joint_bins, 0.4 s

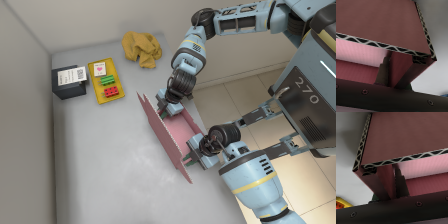R joints 74 46 -66 108 44 -72 44, 542 -208 22, 44 11 -89, -24 97 0, 14. L joints 96 11 -97 97 45 -87 102, 499 5 22, 44 9 -89, -20 98 0, 13. Torso joints 429. Base. Camera 629 43 646, -18 -38 -91, -94 34 5

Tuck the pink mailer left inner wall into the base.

131 130 131 137 130 117 136 60 136 130 132 143 135 117 134 60 128 128 128 128
